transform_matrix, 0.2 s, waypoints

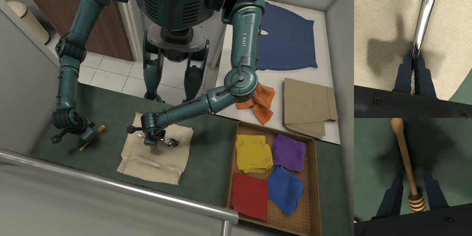R 511 -283 803, 1 0 -100, -48 -88 0, 32. L 474 -2 806, 0 1 -100, -100 6 0, 7. Base. Camera 638 89 1530, -36 -2 -93, -17 99 5
right matrix: 0.877 -0.481 0.009 0.511 -0.481 -0.877 0.001 -0.283 0.007 -0.005 -1.000 0.803; gripper: 0.032
left matrix: -0.060 -0.998 -0.002 0.474 -0.998 0.060 0.007 -0.002 -0.006 0.003 -1.000 0.806; gripper: 0.007
base: 0.000 0.000 0.000

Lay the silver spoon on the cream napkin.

right matrix: 0.878 -0.479 0.008 0.511 -0.479 -0.878 0.002 -0.283 0.006 -0.006 -1.000 0.799
left matrix: -0.060 -0.998 -0.003 0.474 -0.998 0.060 0.007 -0.002 -0.006 0.003 -1.000 0.806; gripper: 0.000
